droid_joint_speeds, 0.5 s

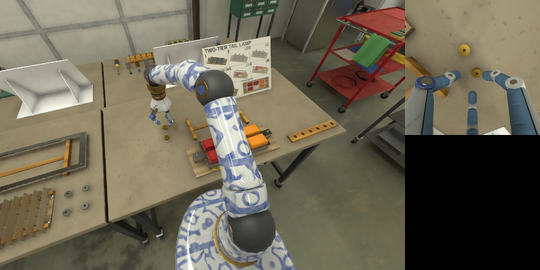R joints 2 51 32 70 -26 66 -1, 613 162 923, -1 1 -100, 85 53 0, 46, tips 0 -34 147, 26 15 147, -26 15 147. Torso joints 531. Base. Camera 13 132 1548, 59 -16 -79, -26 -97 0

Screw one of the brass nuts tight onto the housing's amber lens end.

[-0.06, 0.12, -0.02, -0.10, -0.05, -0.02, -0.08, 0.85, 0.000, 0.012, -0.005, -0.014, -0.007, -0.005, 0.014, -0.009, -0.005, 0.000, 0.000, 0.000, 0.000]
